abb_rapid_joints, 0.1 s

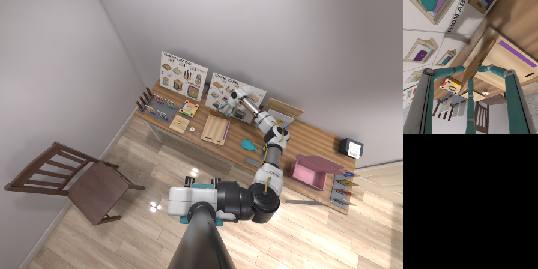R joints 62 29 -75 65 89 -66 -138, 679 -120 105, 2 43 -90, -97 22 8, 36, tips 0 -25 199, 20 12 198, -21 12 199. Torso joints 536. Base. Camera 33 -4 1235, 36 3 -93, 6 -100 0
MoveAbsJ [61.9,29.1,-75.2,65.3,89.0,-65.6,-137.6], vmax, fine, tool0;
g_MoveTo 35.8;
Set_thumb [0.0,-24.9,199.4];
Set_index [19.8,12.3,198.5];
Set_middle [-21.4,12.1,199.4];
Set_torso [536.0];
Set_base [0.0,0.0,0.0];

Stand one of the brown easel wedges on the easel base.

MoveAbsJ [61.2,27.7,-75.2,62.8,89.0,-65.0,-139.1], vmax, fine, tool0;
g_MoveTo 36.7;
Set_thumb [0.0,-24.8,198.7];
Set_index [20.3,12.4,199.0];
Set_middle [-21.2,12.0,199.3];
Set_base [0.0,0.2,0.0];
